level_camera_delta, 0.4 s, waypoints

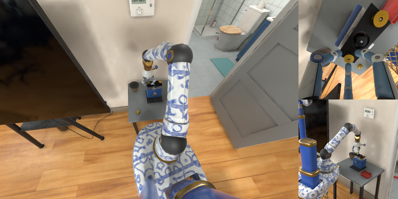R -9 634 603, 1 100 0, 19 0 -98, 38, tips 0 -27 146, 24 14 146, -23 13 146. Base. Camera 1477, 0 83 56, 100 0 0

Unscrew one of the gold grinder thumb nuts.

R500499499500581500501t500500500i500500500m500500500 B500500500
